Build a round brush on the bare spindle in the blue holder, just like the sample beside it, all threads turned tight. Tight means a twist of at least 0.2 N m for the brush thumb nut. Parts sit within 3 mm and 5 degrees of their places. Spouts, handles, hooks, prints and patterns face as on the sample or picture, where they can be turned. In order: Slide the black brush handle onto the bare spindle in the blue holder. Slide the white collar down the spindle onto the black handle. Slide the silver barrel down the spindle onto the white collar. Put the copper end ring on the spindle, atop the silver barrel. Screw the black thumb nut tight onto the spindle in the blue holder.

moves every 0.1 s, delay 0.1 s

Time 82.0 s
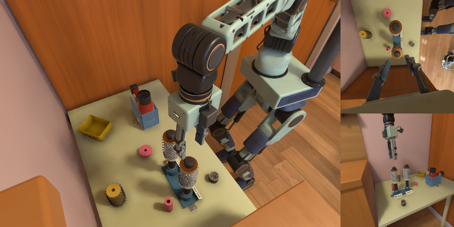C549 R511621330500600500577500563054e570554395

done
